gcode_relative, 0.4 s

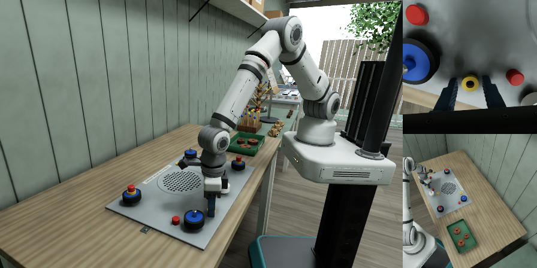R 508 355 14, 0 0 -100, 0 -100 0, 39. Base. Camera 525 928 448, 3 -95 -32, -100 -3 2

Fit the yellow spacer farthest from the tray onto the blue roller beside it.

G91 G1 X0.1 Y0.0 Z-0.6 A0.0 B0.0 C0.0 S13.0
